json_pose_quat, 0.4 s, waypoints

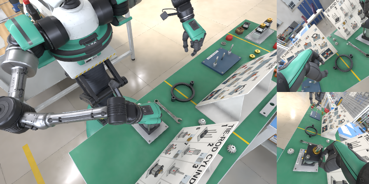R 516 -28 152, -15 3 -99, 33 94 -2, 7, tips 15 32 124, 15 63 125, 7 45 63, -10 41 57, -22 41 51. L 421 319 212, 1 0 -100, -100 9 -1, 11, tips 15 -28 124, 15 -65 125, 6 -43 74, -10 -40 66, -22 -39 59. Base. Camera 756 -223 733, -50 34 -80, 65 76 -8
{"right": {"position": [0.516, -0.028, 0.152], "rotation": [0.075, -0.168, -0.983, -0.004], "gripper": 0.007, "thumb": [0.015, 0.032, 0.124], "index": [0.015, 0.063, 0.125], "middle": [0.007, 0.045, 0.063], "ring": [-0.010, 0.041, 0.057], "little": [-0.022, 0.041, 0.051]}, "left": {"position": [0.421, 0.319, 0.212], "rotation": [0.004, -0.675, 0.737, -0.003], "gripper": 0.011, "thumb": [0.015, -0.028, 0.124], "index": [0.015, -0.065, 0.125], "middle": [0.006, -0.043, 0.074], "ring": [-0.010, -0.040, 0.066], "little": [-0.022, -0.039, 0.059]}, "base": [0.000, 0.000, 0.000]}

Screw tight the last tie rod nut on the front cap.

{"right": {"position": [0.517, -0.027, 0.153], "rotation": [0.078, 0.087, -0.993, 0.006], "thumb": [0.015, 0.031, 0.124], "index": [0.016, 0.062, 0.124], "middle": [0.007, 0.045, 0.066], "ring": [-0.010, 0.041, 0.060], "little": [-0.022, 0.041, 0.054]}, "left": {"position": [0.420, 0.319, 0.213], "middle": [0.006, -0.043, 0.073], "little": [-0.021, -0.039, 0.059]}, "base": [0.000, -0.001, -0.001]}
